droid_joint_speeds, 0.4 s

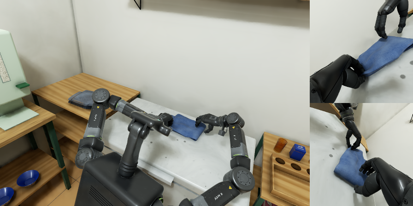R joints 119 27 -72 55 -53 74 115, 698 -78 900, 19 33 -93, -3 94 33, 46, tips 15 17 124, 21 77 125, 4 78 125, -13 78 122, -28 80 109. L joints 147 36 -110 122 50 -75 97, 610 101 874, 44 1 -90, -90 -2 -44, 5, tips 14 -39 123, 21 -60 125, 4 -59 125, -13 -56 122, -28 -58 109. Torso joints 65. Base. Camera -181 -325 1577, 70 49 -52, 60 -80 7

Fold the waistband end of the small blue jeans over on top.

[0.00, 0.00, 0.00, 0.00, 0.00, 0.00, 0.00, 0.52, 0.000, 0.000, 0.000, 0.000, 0.000, 0.000, 0.000, 0.000, 0.000, 0.000, 0.000, 0.000, 0.000, 0.000, 0.000, 0.05, -0.04, -0.02, 0.07, -0.10, -0.04, 0.09, 1.00, 0.000, -0.003, 0.000, -0.001, 0.004, -0.001, 0.000, 0.007, -0.001, 0.000, 0.005, 0.000, 0.000, 0.005, 0.000, 0.000, 0.000, 0.000, 0.000]
